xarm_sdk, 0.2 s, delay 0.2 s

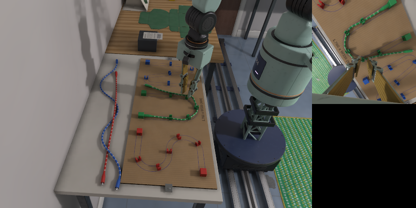R 540 268 50, 1 -1 -100, 79 -62 1, 26. Camera 677 1101 757, 0 -72 -70, -100 -4 4
arm.set_servo_cartesian([539.7, 267.9, 50.1, 179.6, 0.1, 52.0])
arm.set_gripper_position(125)

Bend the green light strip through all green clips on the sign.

arm.set_servo_cartesian([534.7, 269.6, 35.5, 179.8, 0.1, 61.9])
